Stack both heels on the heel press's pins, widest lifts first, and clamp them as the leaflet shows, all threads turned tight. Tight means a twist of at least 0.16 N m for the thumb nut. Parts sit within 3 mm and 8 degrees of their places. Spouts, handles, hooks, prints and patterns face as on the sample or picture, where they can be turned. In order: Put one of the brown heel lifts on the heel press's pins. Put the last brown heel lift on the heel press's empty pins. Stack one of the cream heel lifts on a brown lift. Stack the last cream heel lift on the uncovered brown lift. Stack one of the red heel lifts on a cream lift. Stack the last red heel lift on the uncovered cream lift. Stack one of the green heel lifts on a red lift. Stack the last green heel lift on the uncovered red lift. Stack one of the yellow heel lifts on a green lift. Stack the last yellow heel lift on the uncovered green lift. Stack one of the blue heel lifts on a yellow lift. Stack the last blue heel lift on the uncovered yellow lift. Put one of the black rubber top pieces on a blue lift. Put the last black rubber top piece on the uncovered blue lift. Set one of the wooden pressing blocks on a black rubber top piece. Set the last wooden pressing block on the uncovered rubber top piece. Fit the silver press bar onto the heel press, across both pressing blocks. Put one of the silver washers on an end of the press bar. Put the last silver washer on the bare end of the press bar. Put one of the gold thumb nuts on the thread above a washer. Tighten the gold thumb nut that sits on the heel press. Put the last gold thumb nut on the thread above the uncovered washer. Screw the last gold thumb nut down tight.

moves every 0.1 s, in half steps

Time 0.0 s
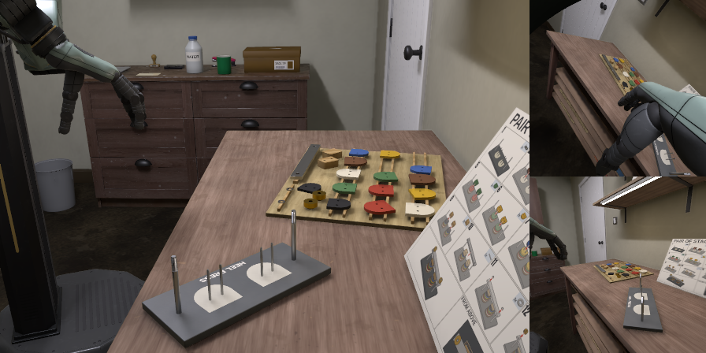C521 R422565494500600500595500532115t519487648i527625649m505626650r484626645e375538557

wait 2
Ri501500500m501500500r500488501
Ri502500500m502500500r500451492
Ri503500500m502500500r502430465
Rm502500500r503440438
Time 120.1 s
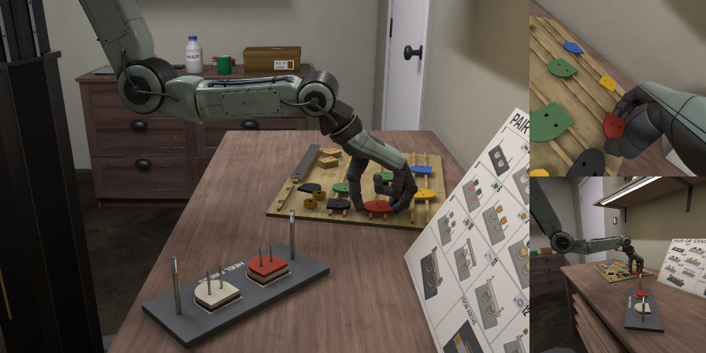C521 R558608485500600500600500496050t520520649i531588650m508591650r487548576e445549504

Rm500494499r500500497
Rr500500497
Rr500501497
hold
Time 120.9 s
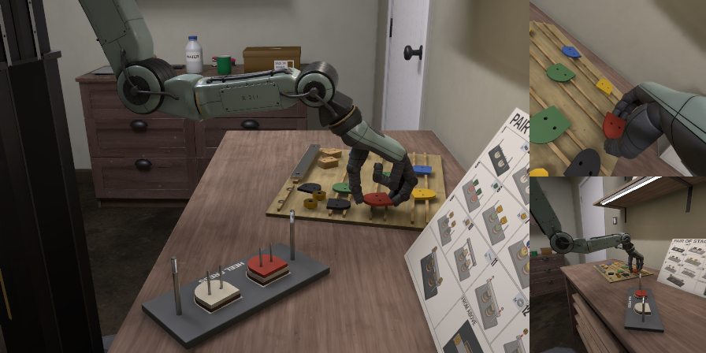C521 R558602485500600500600500495049t520520649i531587650m508591650r487550569e444549504

R476448476500510500500
R457450457499514502500t500511499r500502499
R441456443500520503500
R430460434502524501500
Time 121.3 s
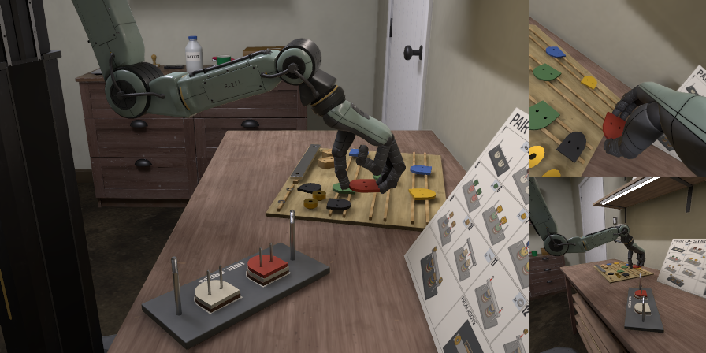C521 R547591474500600500598500482050t520520649i531587650m508591650r487552567e438551504

R424468429500526500500
R424474426499528502500
R424478426500528503500
R423480424500526503500
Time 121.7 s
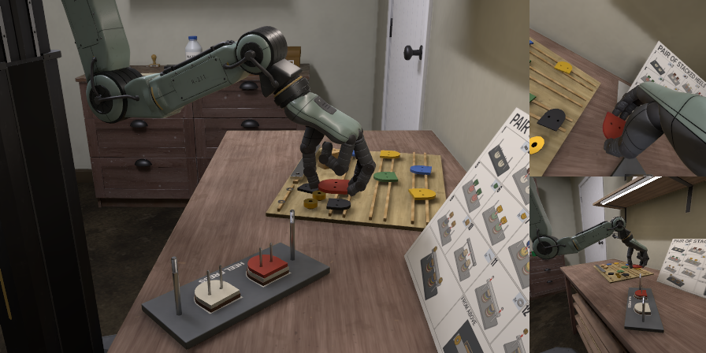C521 R530585458501600501592500462049t520520649i531587650m508591650r487552567e429553504

R423482424499526502500
R423482424499528502500
R421482426499528502500
R423480424499528502500
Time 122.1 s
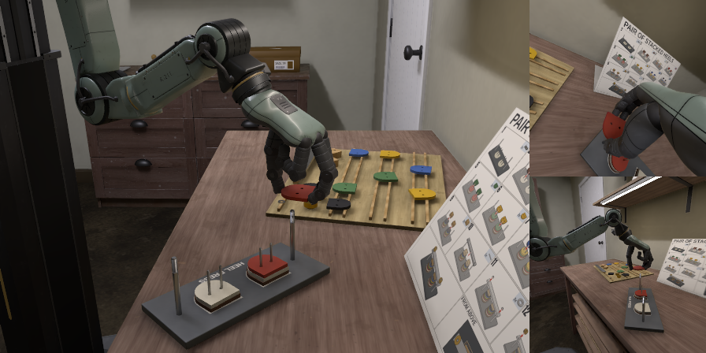C521 R513581441501600500582499443049t520520649i531587650m508591650r487552567e423554504

R421484423500528503500
R421488423500528503500
R423492424499528502500
R423502424499528502500
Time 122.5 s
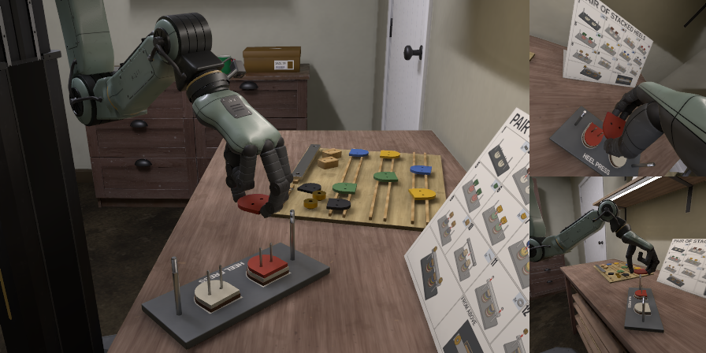C521 R496578424501600501568500427049t520520649i531587650m508591650r487552567e420555503

R427514428499526502500
R438530438499522502500
R453544454499518502500
R468552470499512502500
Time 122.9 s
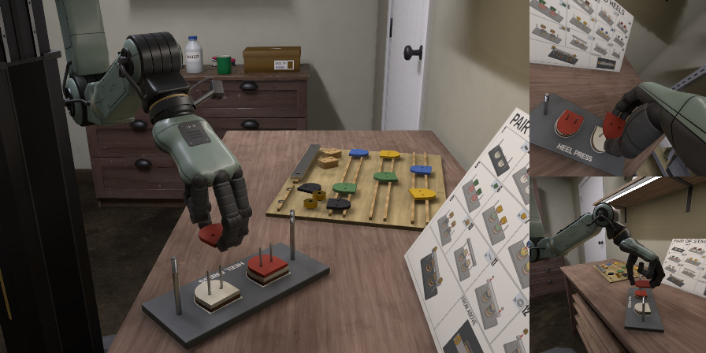C521 R484586412501600501556500417049t520520649i531587650m508591650r487552567e418555502

R483548483499506502500
R492536493
R498522499
R500512500
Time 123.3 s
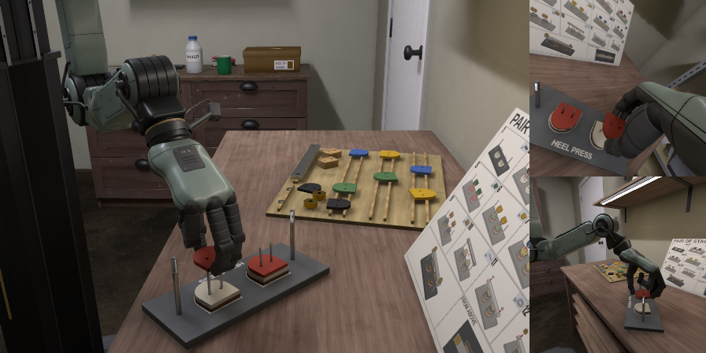C521 R482593410500600500555500416049t520520649i531587650m508591650r487552567e417555503

hold
hold
R500500500
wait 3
R500504500500502500500
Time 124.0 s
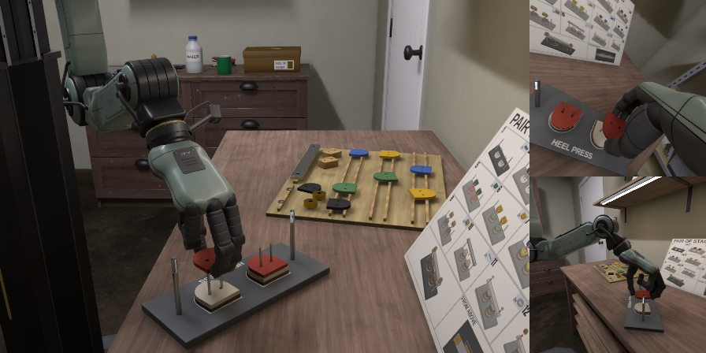C521 R482593410500600500555500416049t520520649i531587650m508591650r487552567e416555504

R500510500
R500512500
R500514500
R500520500
